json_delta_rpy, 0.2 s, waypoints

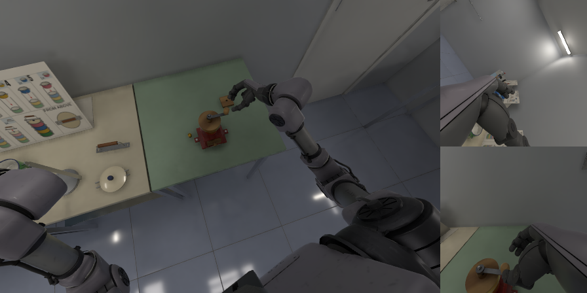R 499 -273 225, 23 62 -75, 91 -40 -5, 36, tips 15 21 124, 23 72 125, 5 72 125, -11 40 66, -27 37 60. L 586 378 452, 97 21 9, 20 -98 9, 96, tips 15 12 123, 26 -105 124, 5 -106 125, -16 -106 122, -40 -102 103. Base. Camera 207 -30 754, 31 -19 -93, -54 -84 0

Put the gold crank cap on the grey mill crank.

{"right": {"position": {"x": -1.5, "y": -3.8, "z": 6.4}, "rotation": {"roll": 0.2, "pitch": 0.0, "yaw": 0.1}, "thumb": {"thumb_x": 0.0, "thumb_y": -0.7, "thumb_z": 0.3}, "index": {"index_x": 0.2, "index_y": 0.2, "index_z": 0.0}, "middle": {"middle_x": 0.0, "middle_y": 0.6, "middle_z": 0.0}, "ring": {"ring_x": 0.0, "ring_y": 0.0, "ring_z": 0.2}, "little": {"little_x": 0.0, "little_y": -0.8, "little_z": -0.4}}, "left": {"position": {"x": -0.1, "y": 0.5, "z": 0.2}}, "base": {"forward": 0.0, "left": 0.1, "turn_left": 0.0}}
